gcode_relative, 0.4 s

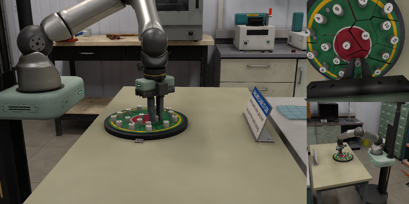R 472 -141 33, 0 0 -100, 75 67 0, 16. Base. Camera 599 -1070 354, -14 95 -28, 99 14 -2

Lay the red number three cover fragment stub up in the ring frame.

G91 G1 X0.5 Y-0.3 Z-2.6 A0.0 B0.0 C0.0 S26.1
